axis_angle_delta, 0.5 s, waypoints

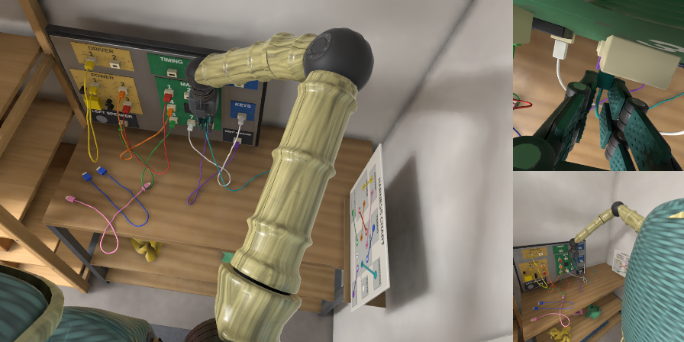R 803 -289 972, 6 -3 -100, -33 -94 1, 15. Camera 33 -214 1954, 49 -17 -85, -21 -98 8

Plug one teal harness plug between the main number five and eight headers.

position: 0.8 -0.3 0.0; rotation: -0.17 -0.98 -0.04 1.2; gripper: 0.0
